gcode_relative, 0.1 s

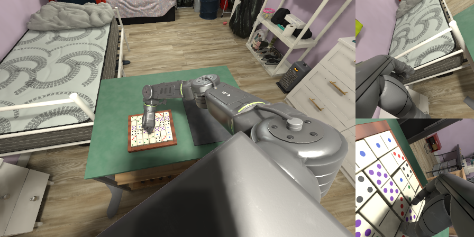R 491 -114 767, 15 34 -93, -91 41 0, 20, tips 12 17 104, 12 62 105, 6 37 56, -8 35 49, -18 34 45. L 434 365 1134, 0 0 -100, -100 0 0, 81, tips 13 10 103, 18 -89 104, 3 -90 105, -11 -90 102, -24 -88 86. Base. Head -35 57. Camera 111 -39 1417, 45 -31 -84, -57 -82 0

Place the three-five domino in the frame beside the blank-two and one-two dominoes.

T1 G91 G1 X1.0 Y-0.6 Z14.5 A-0.1 B0.1 C-0.5 S21.0
T1 M100 (middle) 0.0 -0.4 2.3
T1 M100 (ring) 0.0 1.7 -0.4
